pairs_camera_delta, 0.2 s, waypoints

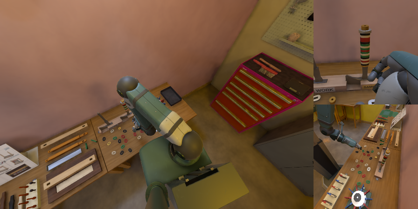R -200 170 902, -64 48 60, -14 -84 53, 27, tips 16 18 106, 16 76 107, 6 44 74. Base. Camera 1110, 0 -54 -84

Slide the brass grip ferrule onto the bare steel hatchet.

position x=+0 y=+13 z=+21 rotation rx=+0.1 ry=+0.1 rz=+0.1 grip=+1 thumb thumb_x=+0 thumb_y=-1 thumb_z=-1 index index_x=+0 index_y=+0 index_z=+0 middle middle_x=+0 middle_y=+0 middle_z=+0 | base forward=+0 left=+0 turn_left=+0.0
